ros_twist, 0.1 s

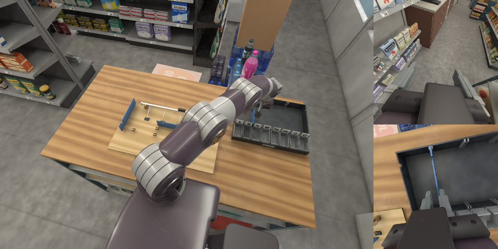R -239 -711 947, 1 -25 -97, -100 -2 0, 20. L 335 410 1184, 85 19 -50, 21 -98 0, 94. Base. Head -75 58. Camera -45 -69 1716, 14 -51 -85, -97 -26 0

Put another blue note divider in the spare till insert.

right_twist: {linear: {x: 0.193, y: 0.047, z: 0.076}, angular: {x: 0.11, y: 0.22, z: 0.89}}
right_gripper: {position: 0.020}
left_twist: {linear: {x: -0.001, y: 0.003, z: -0.001}, angular: {x: 0.00, y: 0.00, z: 0.00}}
left_gripper: {position: 0.094}
cmd_vel: {linear: {x: 0.000, y: 0.000}, angular: {z: 0.00}}
head: {pan: 0.00, tilt: 0.00}
